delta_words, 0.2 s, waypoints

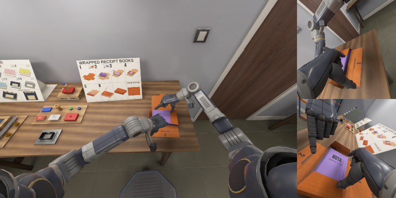R 103 602 407, -23 97 -9, -97 -22 8, 68, tips 16 -10 123, 15 103 124, 6 44 74, -10 40 66, -22 40 59. L 66 590 266, 10 98 15, -86 16 -49, 69, tips 14 10 123, 15 -104 124, 6 -44 74, -10 -40 66, -22 -39 60. Base. Head -4 50. Camera 651, 0 77 64, 100 0 0

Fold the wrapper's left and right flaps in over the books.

R right 1 up 2 near 1 cw 1 tipleft 7 close 1t500502500i499502499m500500500r500500499l500500500 L right 1 up 13 away 10 tipaway 2 cw 5 tipright 1 open 1t501501499i500500500m500500500r500500499l500500500 B500500500
